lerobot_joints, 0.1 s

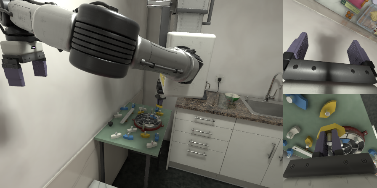R joints 9 93 -102 107 -14 -14 58, 17 -566 956, 0 -1 -100, -70 71 -1, 13. L joints 114 57 -101 95 103 -98 38, 525 358 1427, 0 0 -100, 0 100 0, 94. Torso joints 605. Base. Camera 183 814 1572, 1 -93 -36, -100 -3 6
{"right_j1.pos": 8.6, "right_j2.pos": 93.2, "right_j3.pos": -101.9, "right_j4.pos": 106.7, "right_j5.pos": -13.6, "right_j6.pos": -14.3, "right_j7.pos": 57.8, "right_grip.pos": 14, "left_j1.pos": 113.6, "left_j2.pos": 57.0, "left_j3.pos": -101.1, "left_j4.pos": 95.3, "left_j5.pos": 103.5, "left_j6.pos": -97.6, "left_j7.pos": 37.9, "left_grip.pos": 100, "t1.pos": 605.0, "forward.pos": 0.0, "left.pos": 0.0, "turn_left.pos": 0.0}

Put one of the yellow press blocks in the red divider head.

{"right_j1.pos": -0.3, "right_j2.pos": 95.7, "right_j3.pos": -88.3, "right_j4.pos": 115.8, "right_j5.pos": 3.4, "right_j6.pos": -20.0, "right_j7.pos": 47.7, "right_grip.pos": 0, "left_j1.pos": 113.7, "left_j2.pos": 57.0, "left_j3.pos": -101.2, "left_j4.pos": 95.2, "left_j5.pos": 103.6, "left_j6.pos": -97.6, "left_j7.pos": 37.9, "left_grip.pos": 100, "t1.pos": 604.5, "forward.pos": 0.0, "left.pos": 0.0, "turn_left.pos": 0.0}
